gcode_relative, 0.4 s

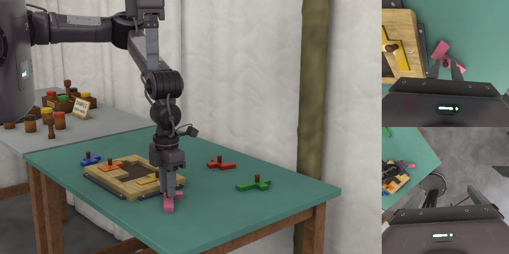R 432 -277 431, 0 0 -100, 0 -100 0, 110. L 462 34 34, 0 1 -100, 47 -88 -1, 27. Base. Camera 419 -1254 573, 8 96 -27, 100 -9 -2

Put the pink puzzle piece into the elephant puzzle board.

T2 G91 G1 X-0.3 Y0.0 Z-0.4 A0.1 B0.2 C0.0 S0.0
